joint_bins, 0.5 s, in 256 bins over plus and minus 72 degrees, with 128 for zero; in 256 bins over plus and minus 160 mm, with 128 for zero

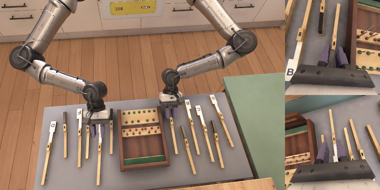R joints 61 41 -73 107 24 -75 -109, 613 -196 85, 73 -6 -68, -8 -100 0, 23. L joints 72 37 -101 114 19 -74 -86, 543 125 29, 73 -2 -68, -2 -100 0, 23. Torso joints 281. Camera 867 -72 871, -46 8 -88, 12 99 3

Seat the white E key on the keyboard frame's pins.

128 128 128 128 128 128 128 64 128 128 128 128 128 128 128 0 128
